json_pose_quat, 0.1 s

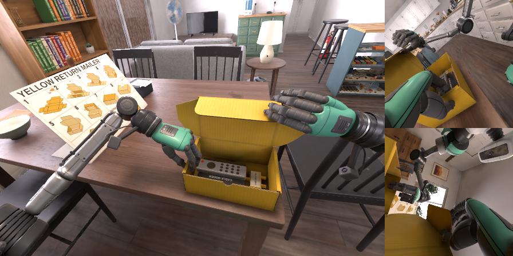R 581 -34 967, 49 87 0, -78 45 43, 19, tips 18 34 122, 20 72 126, 4 66 124, -13 65 122, -28 67 109. L 502 166 813, 1 -25 -97, 0 97 -25, 3, tips 14 -39 123, 20 -57 125, 5 -57 125, -10 -43 56, -22 -41 51. Base. Head 18 22. Camera 205 29 1187, 75 29 -60, 30 -95 -8
{"right": {"position": [0.581, -0.034, 0.967], "rotation": [0.517, -0.211, 0.674, 0.482], "gripper": 0.019, "thumb": [0.018, 0.034, 0.122], "index": [0.020, 0.072, 0.126], "middle": [0.004, 0.066, 0.124], "ring": [-0.013, 0.065, 0.122], "little": [-0.028, 0.067, 0.109]}, "left": {"position": [0.502, 0.166, 0.813], "rotation": [0.005, 0.000, 0.992, -0.125], "gripper": 0.003, "thumb": [0.014, -0.039, 0.123], "index": [0.020, -0.057, 0.125], "middle": [0.005, -0.057, 0.125], "ring": [-0.010, -0.043, 0.056], "little": [-0.022, -0.041, 0.051]}, "base": [0.000, 0.000, 0.000], "head": [0.313, 0.386]}

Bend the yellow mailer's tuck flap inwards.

{"right": {"position": [0.586, -0.037, 0.971], "rotation": [0.477, -0.153, 0.690, 0.523], "gripper": 0.033, "thumb": [0.016, 0.024, 0.124], "index": [0.021, 0.075, 0.125], "middle": [0.004, 0.071, 0.125], "ring": [-0.013, 0.073, 0.122], "little": [-0.028, 0.075, 0.109]}, "left": {"position": [0.503, 0.165, 0.800], "rotation": [-0.001, -0.001, 0.992, -0.123], "gripper": 0.000, "thumb": [0.020, -0.073, 0.104], "index": [0.020, -0.037, 0.116], "middle": [0.004, -0.038, 0.115], "little": [-0.021, -0.041, 0.051]}}
